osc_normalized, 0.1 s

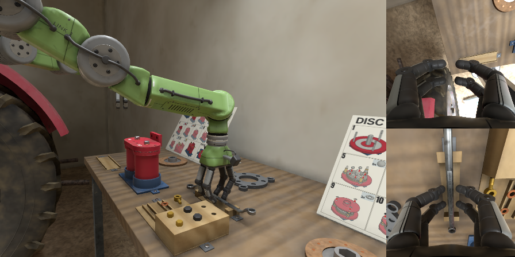R 594 -244 829, 0 0 -100, -100 0 0, 19, tips 18 -17 146, 18 18 147, -18 18 146, -18 -18 147. L 529 458 1032, 0 0 -100, -24 -97 0, 15, tips 19 15 131, 18 -16 131, -18 -15 131, -18 16 131. Base. Camera 195 -734 1109, 54 83 -14, 84 -54 2

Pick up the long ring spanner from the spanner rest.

[0.000, 0.000, 0.000, 0.000, 0.000, 0.000, 0.81, 0.000, 0.008, -0.001, 0.000, -0.019, 0.000, 0.000, -0.012, 0.001, 0.000, 0.015, 0.003, 0.000, 0.000, 0.000, 0.000, 0.000, 0.000, 0.76, 0.000, 0.000, 0.000, 0.000, 0.000, 0.000, 0.000, 0.000, 0.000, 0.000, 0.000, 0.000, 0.000, 0.000, 0.000]
